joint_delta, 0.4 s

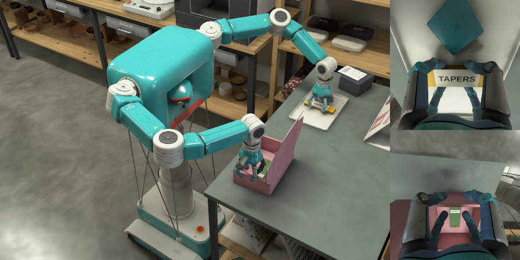R joints 83 40 -75 88 89 -87 -76, 495 -133 117, -1 -2 -100, -77 64 0, 44, tips 0 -29 123, 29 0 123, 0 29 123, -29 0 123. L joints 75 72 -98 73 105 -62 -122, 498 497 16, -1 0 -100, 70 71 0, 53, tips 0 33 123, 33 0 122, 0 -34 123, -34 0 122. Torso joints 423. Base. Camera 1000 -1045 1206, -48 59 -65, 80 59 -6

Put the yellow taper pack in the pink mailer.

R500501500501500500500501t500500500i500500500m500500500r499500500 L513511505513498484506485t500482493i475500490m500527489r526500490 B500500500
